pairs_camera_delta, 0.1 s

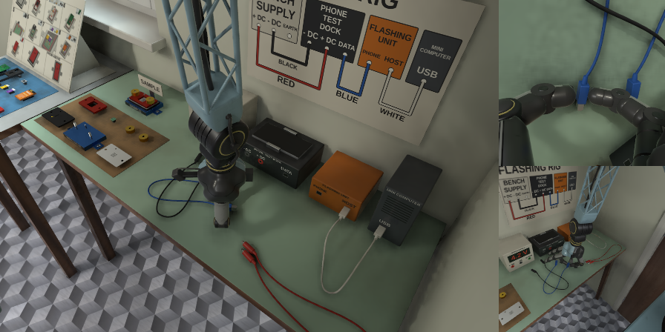R -60 97 852, -2 59 81, 2 -81 59, 14, tips 0 -20 158, 30 124 157, 0 18 160, -30 124 157. Camera 676, 3 -72 -69

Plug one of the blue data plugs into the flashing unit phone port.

position x=+0 y=-4 z=-3 rotation rx=+0.0 ry=+0.0 rz=+0.1 grip=-1 thumb thumb_x=+0 thumb_y=+0 thumb_z=+0 index index_x=+0 index_y=+0 index_z=+1 ring ring_x=+0 ring_y=+0 ring_z=-1
